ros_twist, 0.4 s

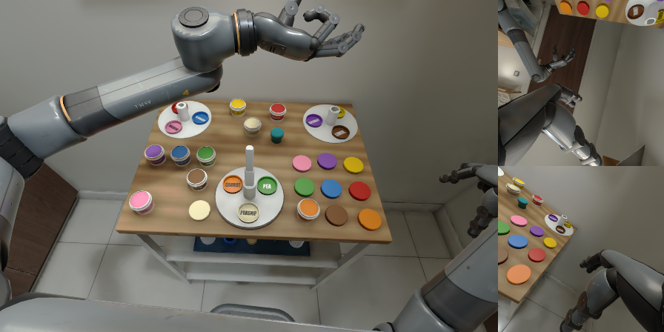R 384 -404 142, 0 0 -100, 100 0 0, 96, tips 17 -13 122, 29 106 123, 6 107 125, -13 40 67. L 578 -82 410, 64 -65 41, 47 75 47, 96, tips 17 13 122, 29 -106 123, 6 -107 125, -13 -40 67. Base. Head 5 55. Camera 122 7 590, 57 5 -82, 9 -100 0

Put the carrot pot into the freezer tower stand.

right_twist: {linear: {x: 0.000, y: 0.000, z: 0.000}, angular: {x: 0.00, y: 0.00, z: 0.00}}
right_gripper: {position: 0.096}
right_thumb: {thumb_x: 0.000, thumb_y: 0.000, thumb_z: 0.000}
right_index: {index_x: 0.000, index_y: 0.000, index_z: 0.000}
right_middle: {middle_x: 0.000, middle_y: 0.000, middle_z: 0.000}
right_ring: {ring_x: 0.000, ring_y: 0.000, ring_z: 0.000}
left_twist: {linear: {x: 0.050, y: 0.105, z: -0.048}, angular: {x: -0.75, y: 1.62, z: 0.24}}
left_gripper: {position: 0.096}
left_thumb: {thumb_x: 0.000, thumb_y: 0.000, thumb_z: 0.000}
left_index: {index_x: 0.000, index_y: 0.000, index_z: 0.000}
left_middle: {middle_x: 0.000, middle_y: 0.000, middle_z: 0.000}
left_ring: {ring_x: 0.000, ring_y: 0.000, ring_z: 0.000}
cmd_vel: {linear: {x: 0.000, y: 0.000}, angular: {z: 0.000}}
head: {pan: 0.00, tilt: 0.00}
